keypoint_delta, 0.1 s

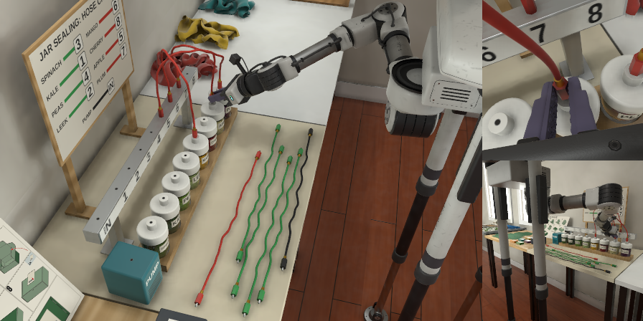R -81 937 1278, -75 56 35, 42 -1 91, 13. Base. Camera 1896, 0 69 73, 100 0 0

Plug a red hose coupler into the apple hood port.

R500512500505500512494500488
